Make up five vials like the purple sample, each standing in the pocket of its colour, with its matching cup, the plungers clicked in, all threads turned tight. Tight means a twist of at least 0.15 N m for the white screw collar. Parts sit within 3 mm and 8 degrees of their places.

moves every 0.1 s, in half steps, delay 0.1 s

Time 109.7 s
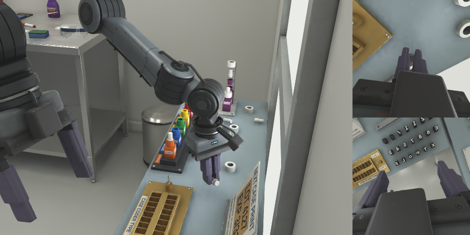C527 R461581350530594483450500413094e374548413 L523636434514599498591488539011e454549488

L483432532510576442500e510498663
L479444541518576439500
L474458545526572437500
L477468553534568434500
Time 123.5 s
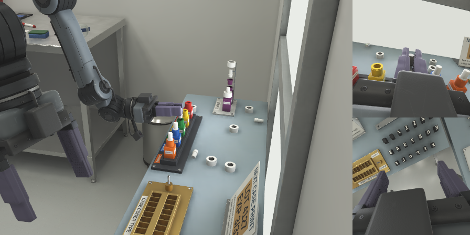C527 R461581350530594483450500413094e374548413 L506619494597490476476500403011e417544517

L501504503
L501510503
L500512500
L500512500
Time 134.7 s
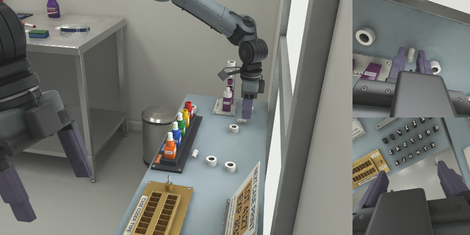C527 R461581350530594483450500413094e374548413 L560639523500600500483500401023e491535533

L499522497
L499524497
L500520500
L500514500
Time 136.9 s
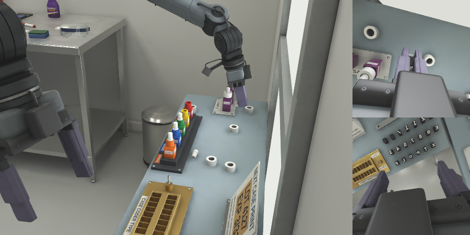C527 R461581350530594483450500413094e374548413 L556627522533594492481499402011e467536550

L447456481485502442500
L444464482485502442500
L440470485488500442500
L439476486488500442500
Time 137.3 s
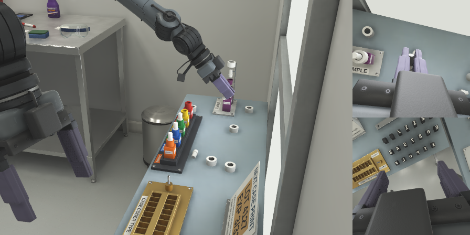C527 R461581350530594483450500413094e374548413 L542617517572567482478497403011e433531557

L436484485488500442500
L434488484489500443500
L429490481489500443500
L423496478488500442500
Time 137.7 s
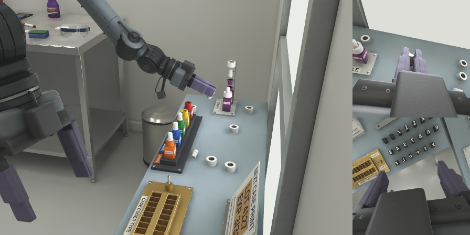C527 R461581350530594483450500413094e374548413 L527614514593529477476498403011e417533546

L420502476488500444500
L423514475491500452500
L434522479494500463500
L463524485497500480500
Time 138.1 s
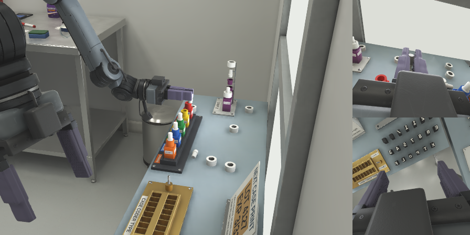C527 R461581350530594483450500413094e374548413 L511616509597493476476500403011e417541528

L488520494
L500512500499500497500
hold
hold
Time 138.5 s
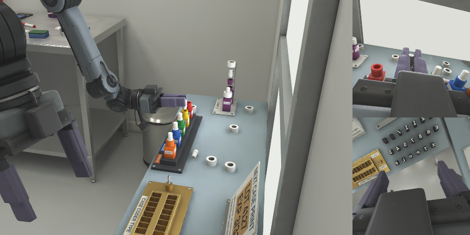C527 R461581350530594483450500413094e374548413 L509619508596490476476500403011e420543524

hold
L501506503
L501510503501500503500
L499512502
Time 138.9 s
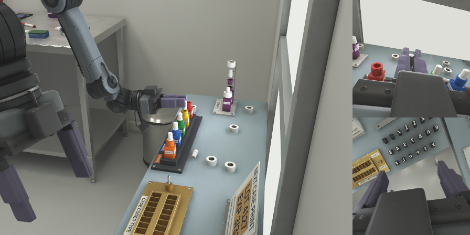C527 R461581350530594483450500413094e374548413 L509620509597490476476500403011e421544523

L499512502
L500508500
hold
hold
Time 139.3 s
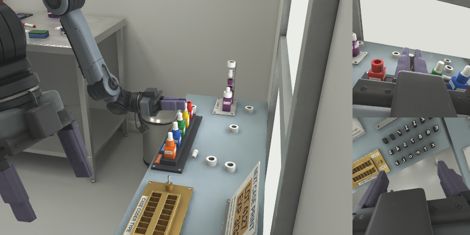C527 R461581350530594483450500413094e374548413 L509622509597491476476500403011e422544522

hold
L500510500
L498520499501500503500
L499520497502498505500
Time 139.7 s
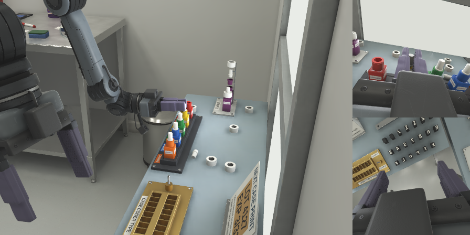C527 R461581350530594483450500413094e374548413 L509623509597490476476500403011e423545522

L494526499502498510500
L496524500
hold
L497514501501500507500
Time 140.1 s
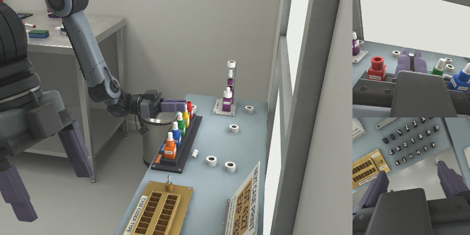C527 R461581350530594483450500413094e374548413 L509623509597490476476500403011e425545520

L498502499500500504500
L498494499499500502500
L498488499
L502490501
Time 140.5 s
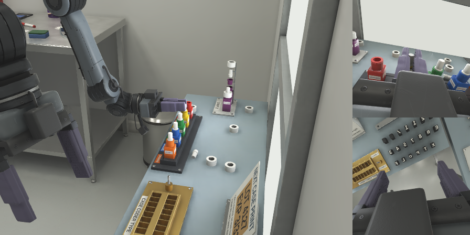C527 R461581350530594483450500413094e374548413 L509622509597491476476500403011e423545521

L502496501
hold
hold
L500506500
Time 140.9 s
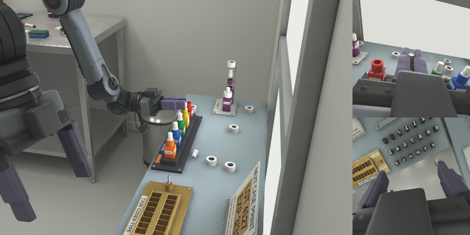C527 R461581350530594483450500413094e374548413 L509621509597491476476500403011e422544522

L500512500500500500510
hold
hold
hold
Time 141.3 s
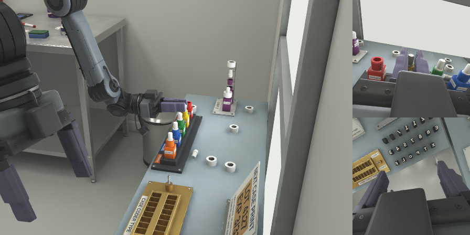C527 R461581350530594483450500413094e374548413 L509623509597491476476500403021e424545521

L500498500
L500486500
L501472498502500501515
L504466488503500511500
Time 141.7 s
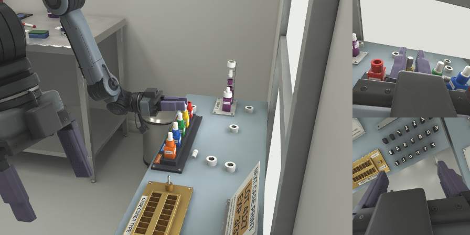C527 R461581350530594483450500413094e374548413 L509621509597491476476500403027e422544522

L507466474507500522500
L510476455511500535500
L512488438515500549500
L513496437516500556500
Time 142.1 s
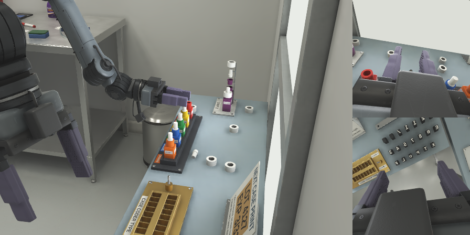C527 R461581350530594483450500413094e374548413 L512614499596518477476501403036e410534536

L512504443516500556500
L510510446516502556500
L511514449516502556500
L511516454516502556500
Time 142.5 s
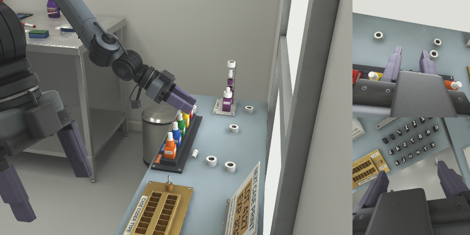C527 R461581350530594483450500413094e374548413 L514616488582554480475503403036e409532540

L510520455515502558500
L509528457515502558500
L508534459516502556500
L505542464518502557500
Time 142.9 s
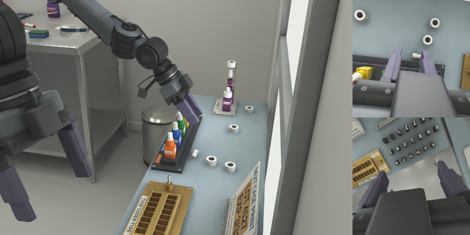C527 R461581350530594483450500413094e374548413 L516622477547588488472502404036e421541531

L506548471518502557500
L505558482514502555500
L501564489512502551500
L497554494508502536500
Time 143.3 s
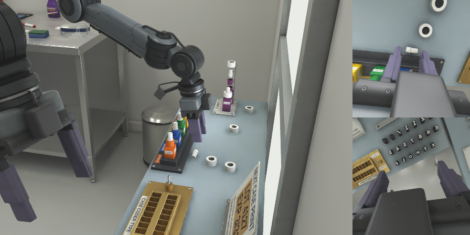C527 R461581350530594483450500413094e374548413 L518632473512599497470501405036e434548518

L499536497505500516500
L496520503
hold
L502500501500500500500
